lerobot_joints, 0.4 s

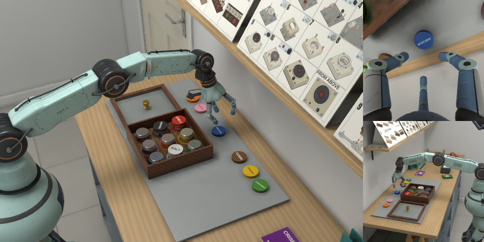R joints -6 66 34 -12 62 -20, 763 37 967, 26 -15 -95, 84 52 15, 70, tips 0 -43 147, 38 22 147, -37 22 147. Torso joints 318. Base. Camera 123 -1206 2052, 28 73 -62, 92 -39 -5
{"j1.pos": -6.1, "j2.pos": 66.3, "j3.pos": 33.7, "j4.pos": -12.2, "j5.pos": 61.9, "j6.pos": -20.1, "grip.pos": 49, "thumb_x.pos": 0.0, "thumb_y.pos": -43.0, "thumb_z.pos": 146.9, "index_x.pos": 37.6, "index_y.pos": 21.6, "index_z.pos": 146.5, "middle_x.pos": -37.4, "middle_y.pos": 21.5, "middle_z.pos": 146.8, "t1.pos": 317.8, "forward.pos": 0.0, "left.pos": 0.0, "turn_left.pos": 0.0}

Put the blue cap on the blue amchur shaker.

{"j1.pos": -5.8, "j2.pos": 70.5, "j3.pos": 28.8, "j4.pos": -11.4, "j5.pos": 62.7, "j6.pos": -20.8, "grip.pos": 50, "thumb_x.pos": 0.0, "thumb_y.pos": -43.2, "thumb_z.pos": 146.9, "index_x.pos": 38.0, "index_y.pos": 21.5, "index_z.pos": 147.1, "middle_x.pos": -37.2, "middle_y.pos": 21.4, "middle_z.pos": 146.9, "t1.pos": 317.7, "forward.pos": 0.0, "left.pos": 0.1, "turn_left.pos": 0.0}
